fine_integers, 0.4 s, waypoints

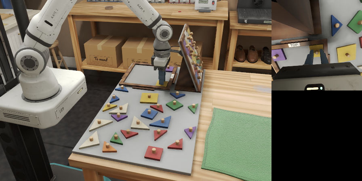R 526 226 942, 0 0 -100, 0 -100 0, 22. Base. Camera 752 -755 1504, -29 80 -52, 95 31 -5
52564,22626,94224,31413,9,36,2167,0,0,0

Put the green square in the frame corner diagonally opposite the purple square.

52588,22632,94621,31422,3,47,2157,8,2,-3
